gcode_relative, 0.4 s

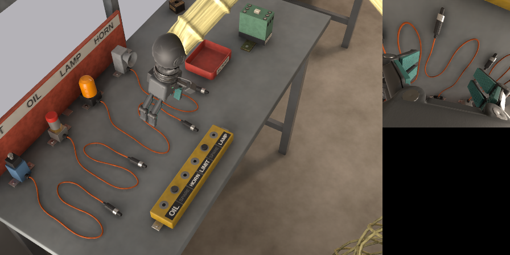R 781 -323 935, 18 -1 -98, 44 89 8, 112. Camera 561 513 1953, 10 -60 -79, -99 -11 -4

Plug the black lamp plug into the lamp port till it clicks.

G91 G1 X-31.1 Y-19.0 Z-5.9 A1.5 B9.0 C-2.4 S111.9
